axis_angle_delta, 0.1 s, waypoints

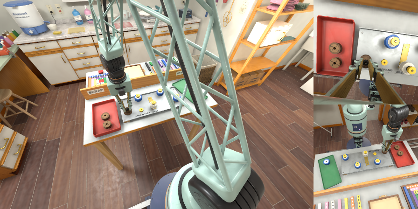R 606 205 74, 0 0 -100, 0 -100 0, 23. Camera 55 185 706, 61 -22 -76, -33 -94 0

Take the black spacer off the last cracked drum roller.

position: 3.9 0.0 2.7; rotation: -0.42 0.44 0.80 0.3; gripper: 1.2
